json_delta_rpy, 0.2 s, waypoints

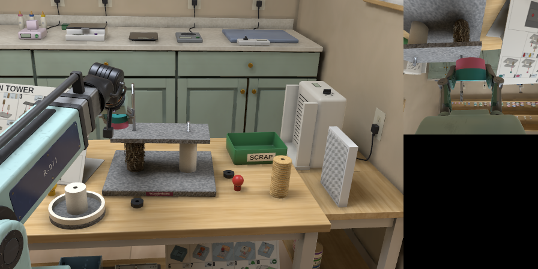R 709 -169 953, 71 -4 -70, 6 100 0, 57. Base. Camera -460 -279 1405, 91 -10 -39, -10 -99 3

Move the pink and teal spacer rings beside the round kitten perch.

{"arm": {"position": {"x": -5.4, "y": 0.9, "z": -67.0}, "rotation": {"roll": 0.0, "pitch": 0.3, "yaw": 0.0}, "grip": 0.49}, "base": {"forward": 0.0, "left": 0.2, "turn_left": 0.0}}
